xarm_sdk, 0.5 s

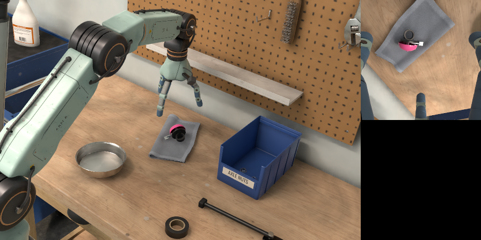R 397 469 1049, 1 0 -100, -99 11 -1, 142, tips 0 -81 147, 70 40 146, -70 40 146. Camera 199 -787 1786, 15 83 -53, 99 -13 8
arm.set_servo_cartesian([397.1, 469.0, 1049.5, -179.5, 0.0, -96.5])
arm.set_gripper_position(850)
arm.move_thumb(0.0, -81.1, 146.9)
arm.move_index(70.0, 40.3, 146.5)
arm.move_middle(-69.7, 40.3, 146.3)

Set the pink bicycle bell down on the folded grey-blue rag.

arm.set_servo_cartesian([393.0, 464.6, 1059.1, -180.0, -0.5, -96.5])
arm.move_thumb(0.0, -81.7, 146.8)
arm.move_index(70.9, 41.0, 146.3)
arm.move_middle(-70.6, 40.9, 146.2)
